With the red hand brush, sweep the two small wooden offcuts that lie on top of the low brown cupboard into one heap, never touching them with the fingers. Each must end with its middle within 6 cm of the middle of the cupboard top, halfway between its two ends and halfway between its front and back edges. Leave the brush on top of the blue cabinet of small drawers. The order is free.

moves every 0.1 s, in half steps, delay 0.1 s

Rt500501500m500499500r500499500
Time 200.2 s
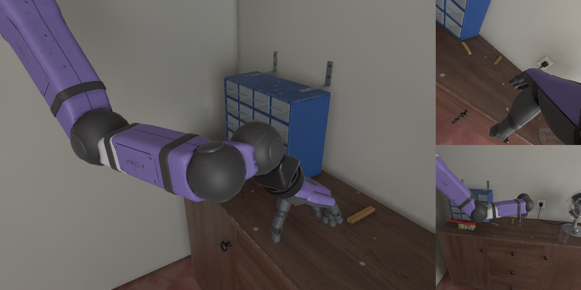C526 R531595363499600500588501548093t515490622i521603619m504605623r487605619l472601598e444548371

R500512506497502503500
R499530513493504504500i500499500
R499550527489508509500t500503501i500498501m500499500r500499500l500499501
R500562537485512510500t500510502i500496502m500497501r500498500
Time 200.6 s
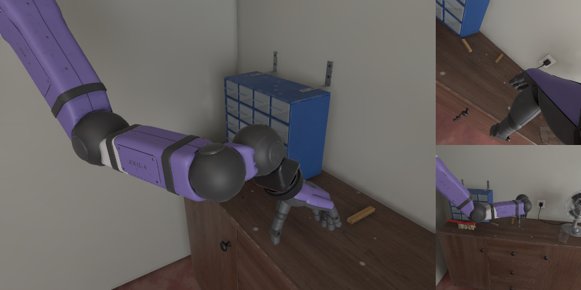C526 R531601365496600496589506545093t515492622i521602619m504604623r487604620l472601599e443550375

R500558540486512509500t500503500i500499500m500499500r500499500
R500542534490510504500t500510501i500496501m500497500r500498500l500498501
R505530532492510503500t500499500i500498501m500500499
R509530542492514503500t500508501i500494502m500497501
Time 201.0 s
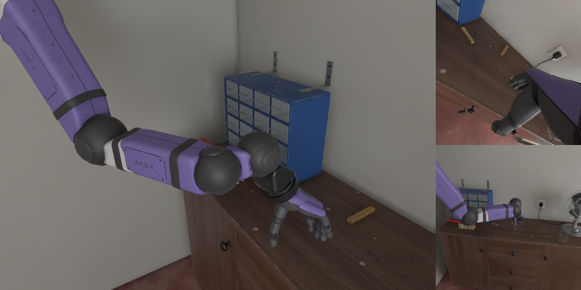C526 R531610372490599488592513537085t515500624i521598621m504601623r488602620l472599600e438555385

R507528547492514500500t500497499i500501500m500499500
R506520537494514497500t500505499i500499500m500497500r500498500l500499501
R506514537494514497500t500495499i500501500m500501500
R509512545494516494500t500496499i500501500m500500499r500500499l500502499
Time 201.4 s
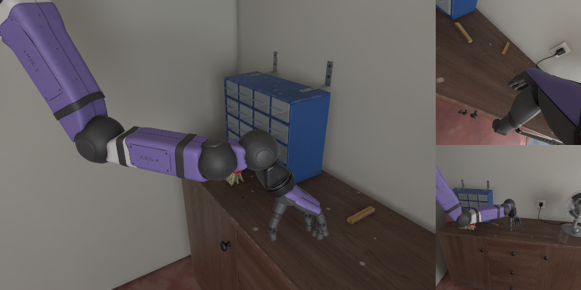C526 R533615381489598485595515527081t515502623i521597621m504599623r488600620l472598600e433558393

R506510548493516493500t500495499m500499500r500499500l500499500
R503508537494514494500m500500499l500499500
R502504535494514494500t500502500i500498500m500499500r500498500l500498501
R502502544491516492500t500508501i500495501m500497500r500498500l500499501
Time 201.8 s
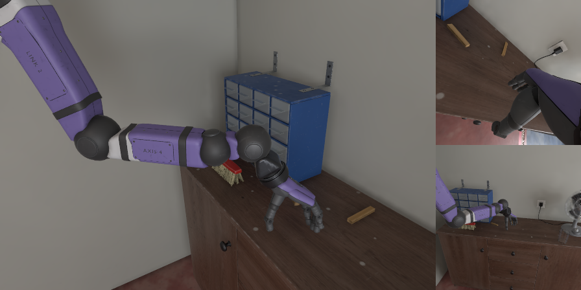C526 R534617389491598482598512516086t515497622i521598621m504599623r488598619l472597600e429560400

R496502547491514492500t500503500i500499500m500498500
R493500538493512493500i500499500m500497500r500498500l500498501
R492498537491512494500t500497499r500499500
R489498551490514493500t500500499i500498501m500497501r500498500l500498501
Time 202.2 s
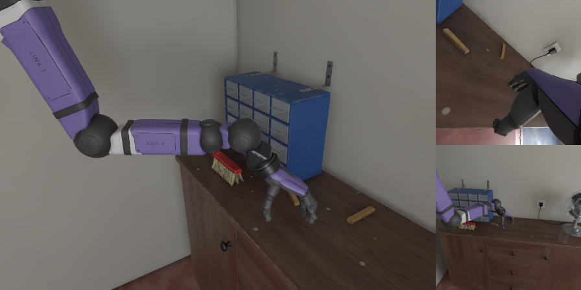C526 R533617398495597478600507506080t515501622i521595621m504596623r488596619l472595602e426561405

R485498552489512492500t500499500i500500501m500499500r500499500
R483498543490510493500t500501500i500499500m500498500r500498500
R482498544490508496500m500499500r500499500
R479498558487506496500i500502500
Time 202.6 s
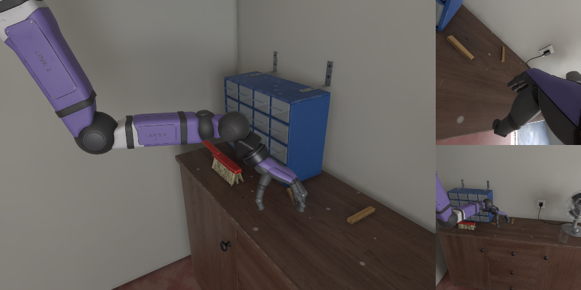C526 R530616407498596471600502498078t515501622i521594622m504594623r488595619l472594602e425561410

R478496560487504496500i500500501
R479498547490504496500t500501500i500498501m500499500r500499500l500499501
R481498543491502497500
R476496555489500497500i500499500
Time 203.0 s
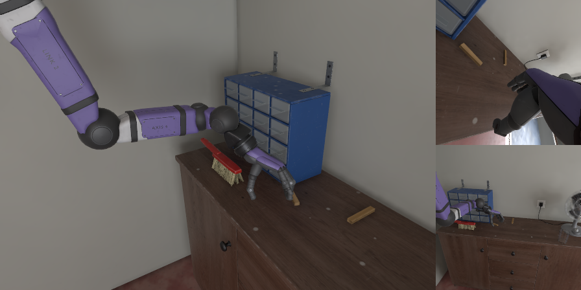C526 R525616418500593464600499496076t515502622i521593622m504593623r488594619l472593603e424561415

R475494565489498497500t500503500i500499500r500499500
R474496570487496499500t500508501i500496501m500498500r500498500l501499500
R476498558490496499500t500503500i500498500m500499500
R482498547491496497500t500499500m500499500
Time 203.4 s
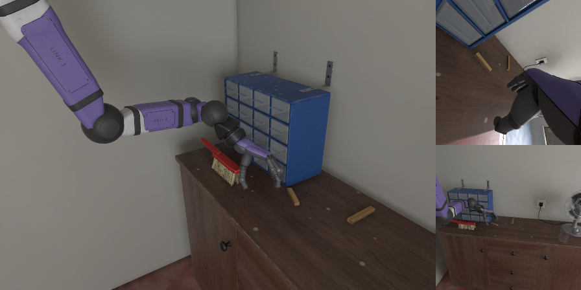C526 R520614431503590456600496499069t515507622i521590623m504592623r488592619l472592603e425560421

R481498548492494500500i500501500m500499500l500498501
R474496567489490500500r500499500l500502499
R472494582489488497500t500503500i500498500l500499501
R471496581489488497500t500501500i500499500m500499500
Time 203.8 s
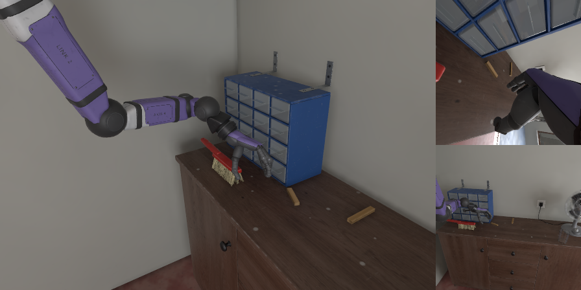C526 R515613443507586450600495505070t515505622i521590623m504591623r488592619l472592603e424558428

R475498568492488500500t500499500
R481498551494490500500t500499500m500499500r500499500
R482498544494490500500
R478498560492488500500i500499500
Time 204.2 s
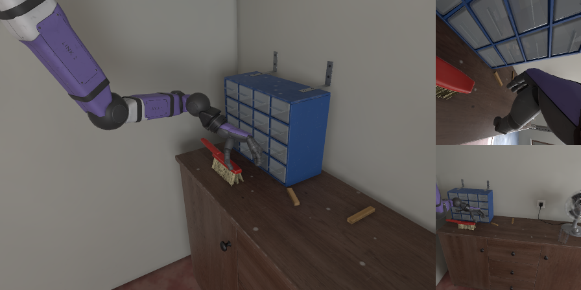C526 R511613455512583446599495513070t515505622i521589623m504590623r488591619l472591604e424556434

R470496579492484500500t500501500m500499500r500499500l500499500
R463496595492478500500
R456498599490474502500t500501500m500498500r500498500
R454498604490474502500i500499500m500499500l500502500
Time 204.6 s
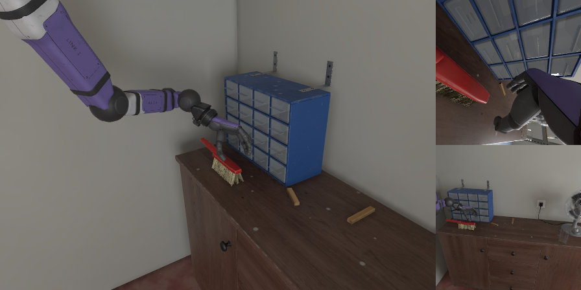C526 R504612473520579442596496528068t515506622i521588623m504589623r488590619l472590604e421553443

R456498599490474502500t500501500m500499500l500497501
R458500597493474501500t500501500l500498501
R464500580493478501500l500499500
R474500558496486501500l500501500
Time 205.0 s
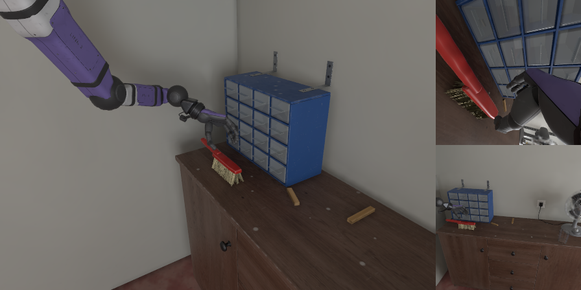C526 R496612493530576442590499544066t515507622i521587623m504588623r488589619l472588604e418548453

R485500533499492501500
R494500511
R499500501
hold
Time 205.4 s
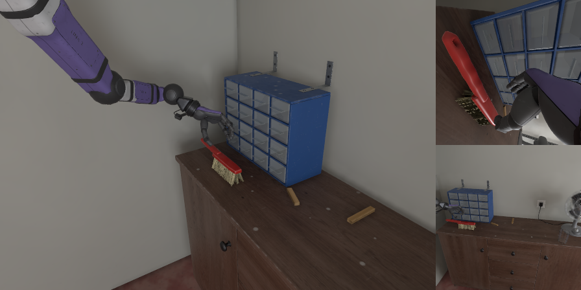C526 R494612497531576442588500548065t515507622i521587623m504588623r488589619l472589604e417547455

hold
R503508494
R506520486m500499500r500499500l500499500
R510534476
R510544470t500501500i500499501m500499500
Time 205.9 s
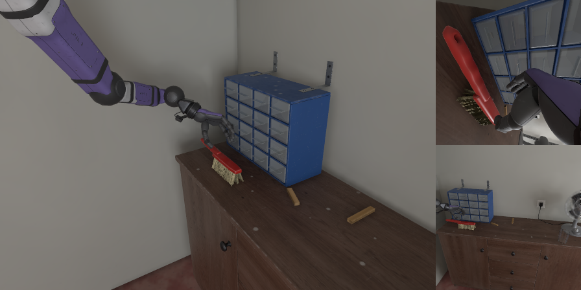C526 R495615494531576442588500548065t515507622i521587623m504588623r488588619l472588604e418548454

R511548472500498500500l500499501
R508548477r500499500l500503499
R507540487t500503500i500498500m500499500l500499500
R506534491t500510499i500494500m500497499
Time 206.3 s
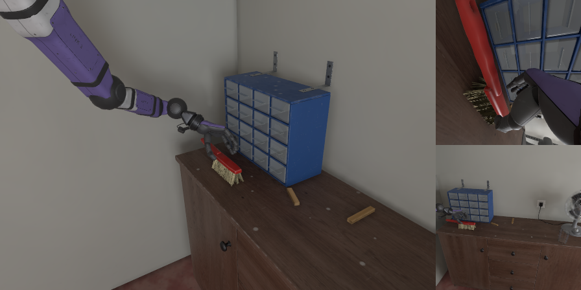C526 R496625490531575442588500548063t515509622i521586623m504587623r488587619l472589604e419549452

R503522494t500503500i500501500m500499500
R501510499t500497500i500502500l500498501
Rt500495500
Ri500502500m500499500r500499500l500503499
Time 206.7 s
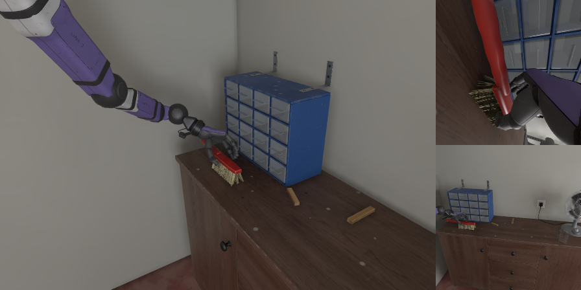C526 R497628489531576443588500548061t515510622i521586623m504586623r488587619l472586605e420548452

Rt500508500i500493500m500491500r500490500l500498501
Rt500511500i500491500m500488500r500488500l500490502
Ri500491500m500488500r500488500
Rt500506500i500493500m500487500r500488500l500490502
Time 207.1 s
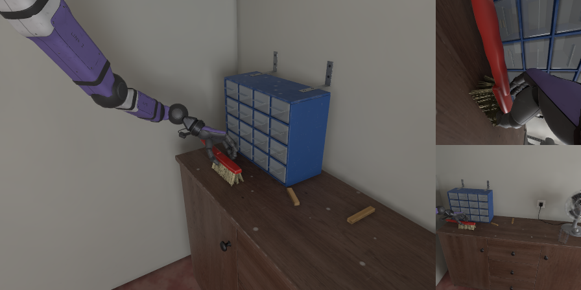C526 R497628489531576443588500548042t515519622i521578623m504575623r488576619l472579607e420548452

Ri500491500m500494500r500490500l500489501
Rt500504500i500491500m500494500r500495500l500490501
Rt500495500i500493500m500498500r500496500l501494500
Rt501510497i500491498m500494498r499496500l501495500
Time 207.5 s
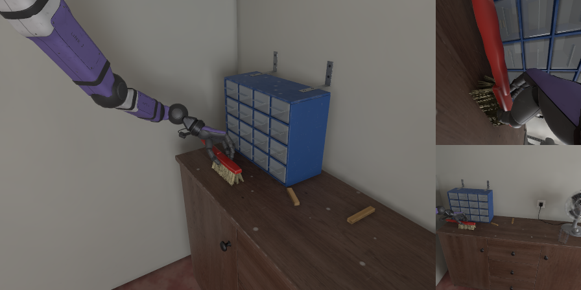C526 R497628489531576443588500548034t515519622i521568623m504568624r488566619l472567608e420548452

Rt502527491i499485496m500491496
Rt504537485i499482494m500490496r500498500l500498500
R500492500t503534486m500490496
R500480500t503536485i500477493m501485495r500496500l500496500
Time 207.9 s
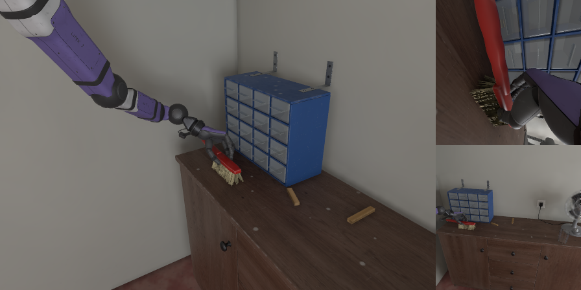C526 R497628489531576443588500548030t516523621i520568623m504568623r488563619l473564608e420549452

R500466500t503534486i500475493m501484495
R500458500m501483495
R500458500
R500464500t502534486i498478493m500485494
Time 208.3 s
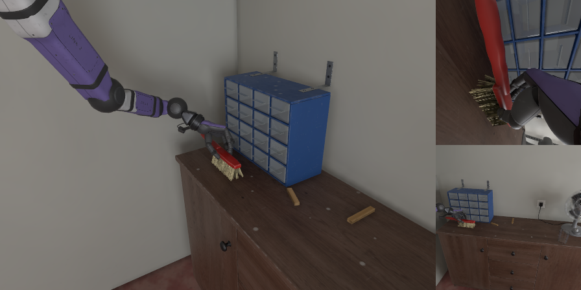C526 R497620489532576443588500548030t516522621i522567623m505567624r487559619l473560608e418551448

R500478503t502531488i498480494m500486494
R500492500t501528490i498481495m500487495
Rt501526491i499483496m500488496
Rt501525492
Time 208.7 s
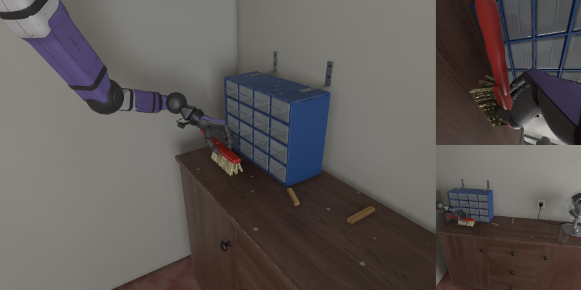C526 R497617489532576443588500548030t516522622i521567623m504567624r487559619l473560608e418551448

R500498500t500523493i499484496m500489496
R504498490499498499500t500522493i499485496
R510498470499494496500t500521494i499486497
R515496448497488494500t500523493
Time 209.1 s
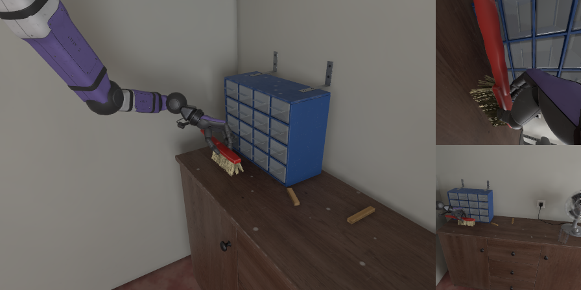C526 R498617486534575443587499550031t516521622i521567623m503566624r487559619l473560608e417553445

R521494431496484493500t500526491i500484496m501489496
R522492435499484493500t500527491
R521492450500488494500
R522490463499488496500t501528491i499483496m501488496
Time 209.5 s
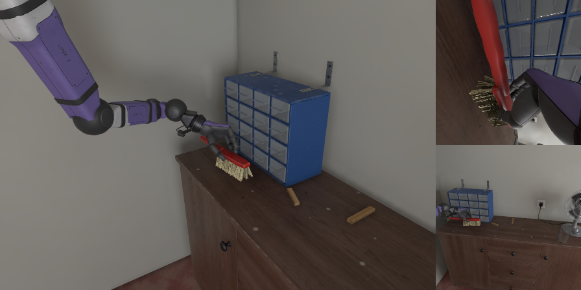C526 R502616474542573446581497559030t515521622i521566623m504566624r487559619l473560608e414560428

R531486460499486496500t501529490
R532486456500484497500
R527486462500486497500t501527491
R527484470500486497500t501526492i499484496
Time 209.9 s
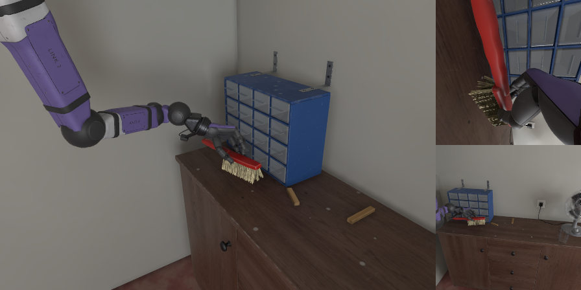C526 R508613466549571450575495566030t515521622i521566623m505566624r487559619l473560608e411563418

R532480464500484497500t501524493i499485497m500489496
R534480463500482497500t501523493i500486497
R527484470499484499500t501522493i500487497
R522484477499484499500i500489497m500490496
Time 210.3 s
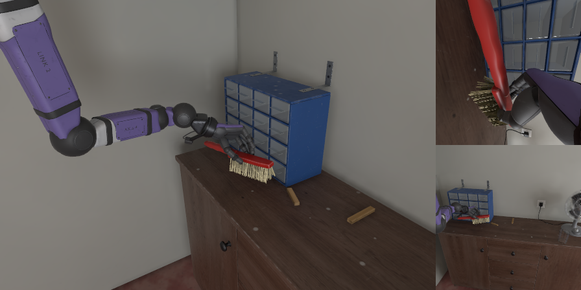C526 R515610459555570456566495575031t515520622i521565623m504566624r487559619l473560608e408564410

R525480474499482499500t501522494m500491497
R527482470499480499500t502525493
R521484476499482499500t502527492i499488497m500490497
R517488480497482497500m500490496
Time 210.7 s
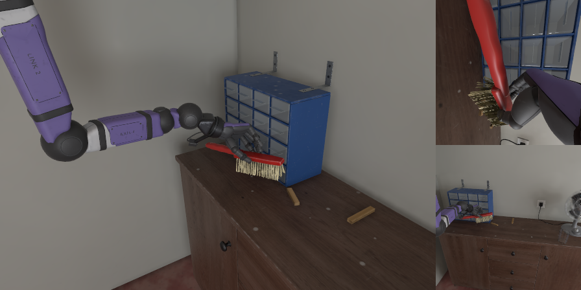C526 R520606454561569462556495583031t515520622i521566623m504566624r487559619l473560608e406564406

R517488480496482499500t502526492i499487497
R517490477494480500500t502524493
R514492477494478500500
R510496479494480500500t501525492i499486496
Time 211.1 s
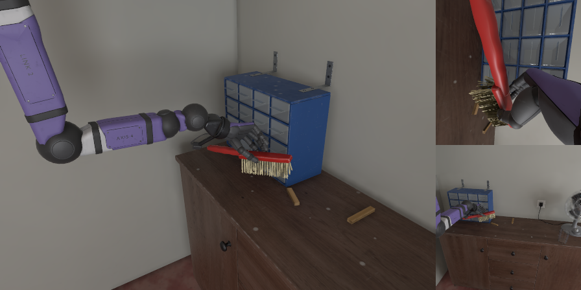C526 R523604450567568469543498590031t516520622i521566623m504566624r487559619l473560608e405564404

R507498482494480500500
R507500484494478500500
R507504482493476501500t501529490i500484496m501488496
R506508483493478501500t501532488i500482495m501487495
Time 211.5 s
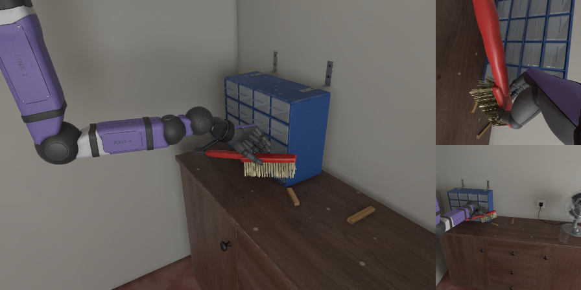C526 R524605447571567477529502596030t516521622i520566623m504566624r487559619l473560608e405564404

R503508486493482501500t501533488i500481495
R498512484493480504500t501532488
R498514484493476504500t501531489
R500514483493476504500t501529490i499483496
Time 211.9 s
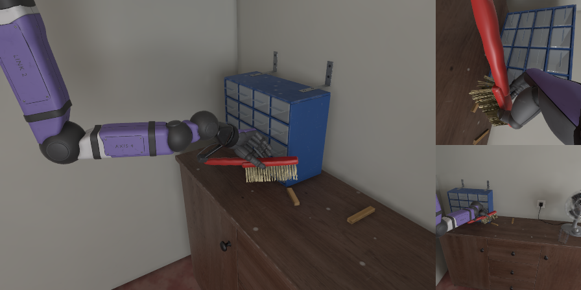C526 R525607444573567484514508599030t515521622i521566623m504566624r487559619l473560608e408564404

R496516487494478503500t501528491i499484496m501488495
R497514489496480504500t501526491
R494516489496478504500t501524492i499486496
R494518489496476504500t501523493m500489496
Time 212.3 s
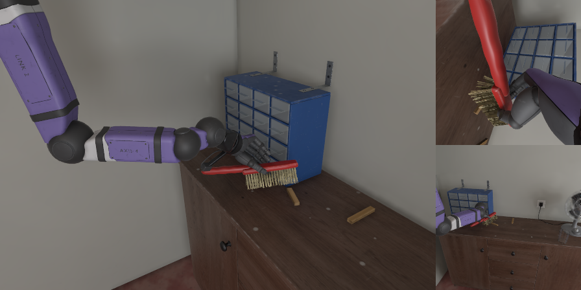C526 R524611442573568493498512599030t515521622i521566623m505566623r487559619l473560608e413564403

R491520492497474506500i499487497
R493516493497476506500t501527492i499485497m500488496
R494512494499480504500t501529490i499484496m500488495
R492512500500478506500
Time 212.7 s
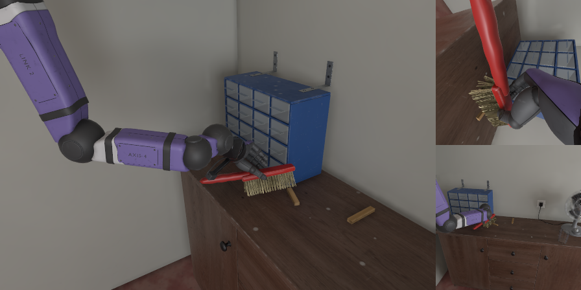C526 R522614440571571504481513597030t515521622i521566623m504566624r487559619l473560608e420562401

R489514503501472507500t501526492i500485496
R490510504504468507500t501525492
R489510506506468508500
R489506509506472508500t501527491
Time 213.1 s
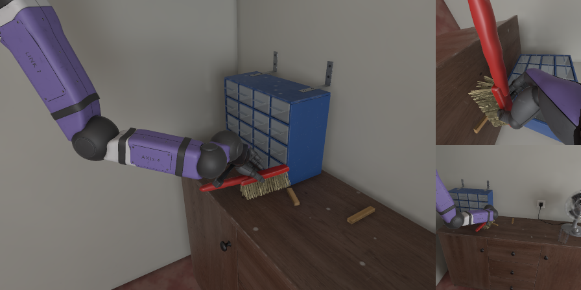C526 R519617442565573521460509591030t515521622i521566623m504566623r487559619l473560608e431560399

R493504507504480507500t501528490i499484496
R494502506503488503500
hold
hold
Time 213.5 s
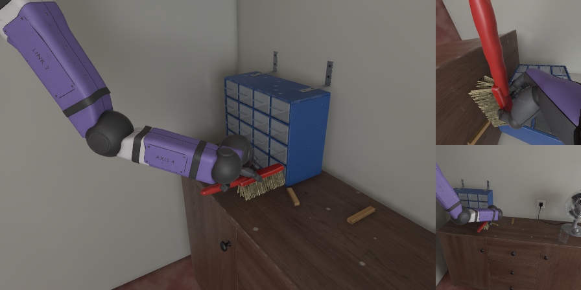C526 R518618443560574529451506587030t515521622i521566623m504566623r487559619l473560608e437557397

hold
R501500501
R500516500500498503500
R499534499
R501544499503498503500t501527491
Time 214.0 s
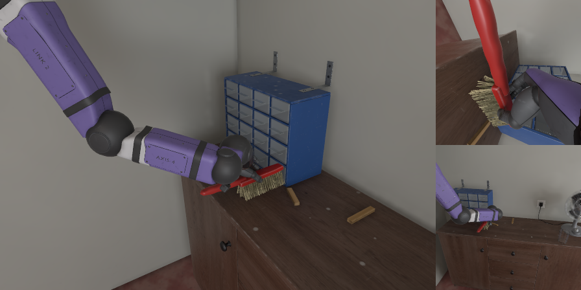C526 R518620443559575529450505587030t515521622i521566623m504566623r487559619l473560608e439557397

R501544499
R514528497
R521510496499500501500
R530500495
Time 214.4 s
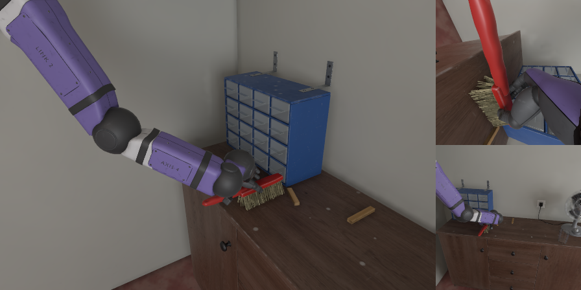C526 R519627443558575531450504586030t515521622i521566623m504566623r487559619l473560608e444554396

R532500495
R531500497
R533498498
R531498500500502500500
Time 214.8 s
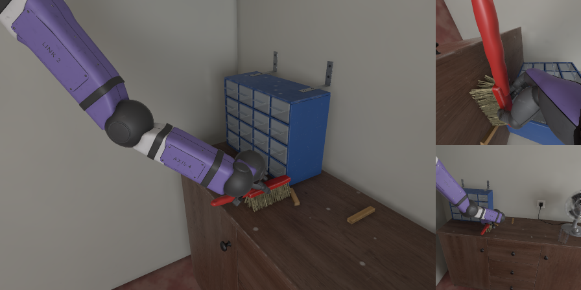C526 R525628442558576530450504586030t515521622i521566623m504566623r487559619l473560608e452549395

R533498498
R531500500500504500500
R533498501499506499500t501526492i499484496
R531498503499508499500
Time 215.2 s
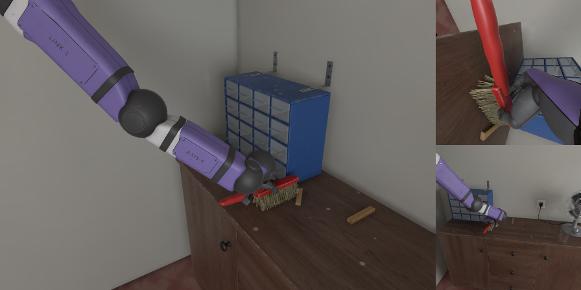C526 R532628442559576529452504587030t515521622i521566623m504566623r487559619l473560608e459544395

R528498503500510500500
R528498503500512500500
R525500503500512500500
R523500503500512500500
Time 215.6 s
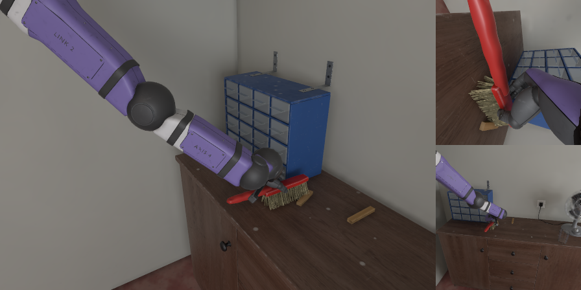C526 R538627443561576525458504591030t515521622i521566623m504566623r487559619l473560608e462542396

R525498500499514499500
R525498500499516499500
R524500498500516500500
R527498496500514500500
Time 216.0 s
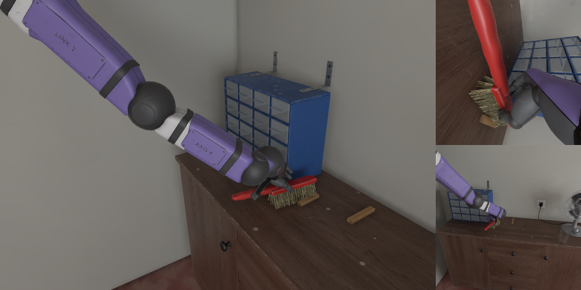C526 R543628443563576518468505595030t515521622i521566623m504566623r487559619l473560608e461543398

R527498493500514500500
R524498493499514499500
R521500493499512499500
R513500496500508500500
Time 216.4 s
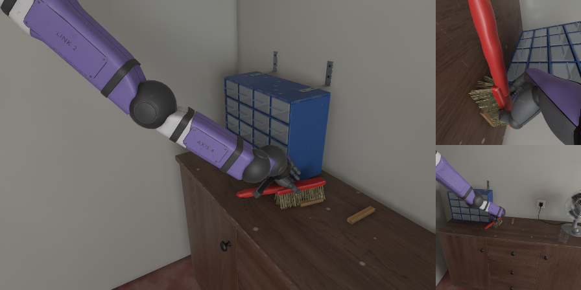C526 R548627441565576511477505597030t515521622i521566623m504566623r487559619l473560608e461543399

hold
hold
hold
R507498484499504499500
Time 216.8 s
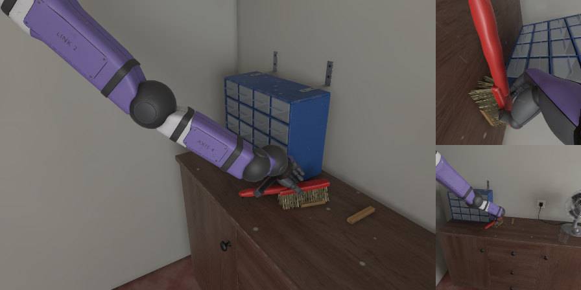C526 R549628440565576510480505598030t515521622i521566623m504566623r487559619l473560608e461543399

R511498466499508499500
R515498450499510499500
R517498449500510500500
R517498455499510501500
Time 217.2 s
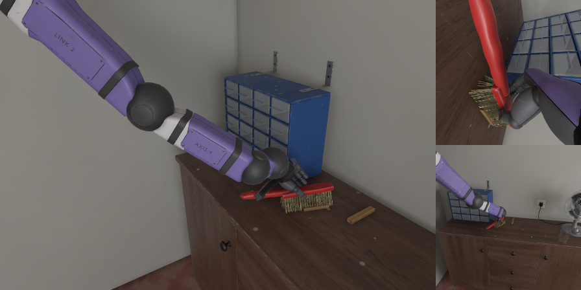C526 R552627433566575506485506599030t515521622i521566623m504566623r487559619l473560608e461543396

R514500460497510500500
R510500465497510500500
R510500462500510500500
R511498457500510500500
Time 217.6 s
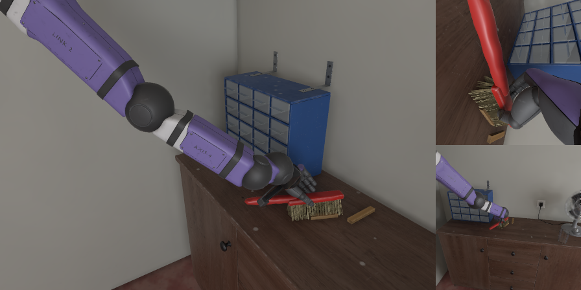C526 R554627425565576500492507599030t515521622i521566623m504566623r487559619l473560608e461543393

R514498457497510500500
R510500462497510500500
R511500466499510499500
R514498460499514499500
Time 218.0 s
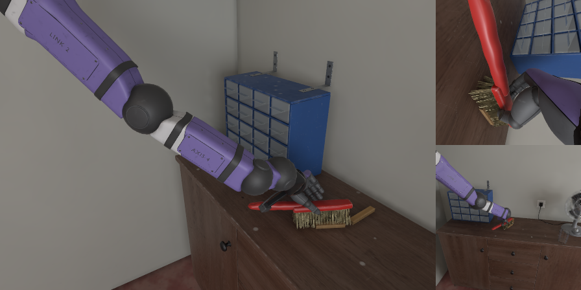C526 R557627416565575495499508600030t515521622i521566623m504566623r487559619l473560608e461543391

R518498453499518501500
R518500453499516501500
R517494463499514499500
R511478486
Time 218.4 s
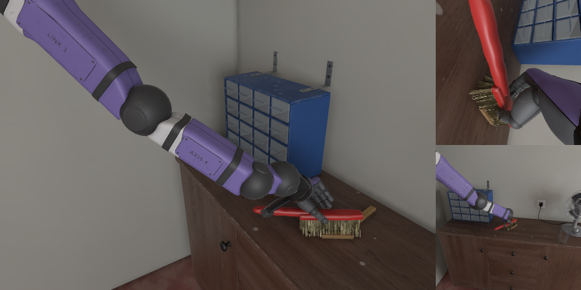C526 R560627407564576487510509599030t515521622i521566623m504566623r487559619l473560608e461542389

R504464507
R507450518500500500500
R510448521
R514456523503502500500
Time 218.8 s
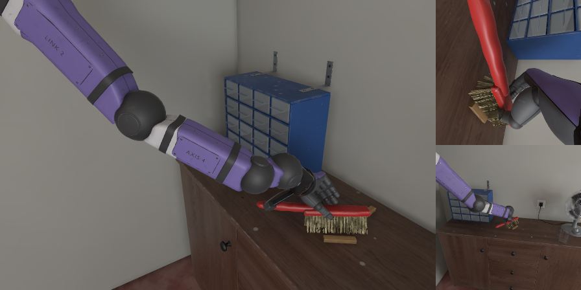C526 R561620408564575485513509599030t515521622i521566623m504566623r487559619l473560608e456546391

R519466521504502499500
R519472518504502499500
R519472518
R519472521504500499500
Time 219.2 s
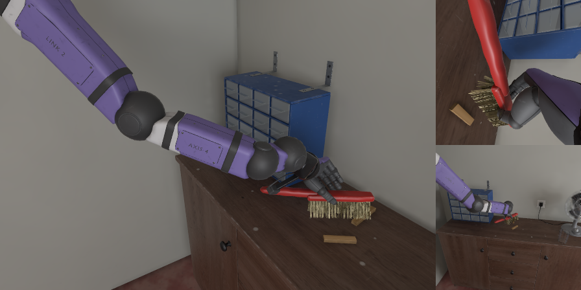C526 R565613412564575486514506599030t515521622i521566623m504566623r487559619l473560608e457546392

R519472521504500499500
R520470520504502499500
R519470524504502499500
R519470524504502499500
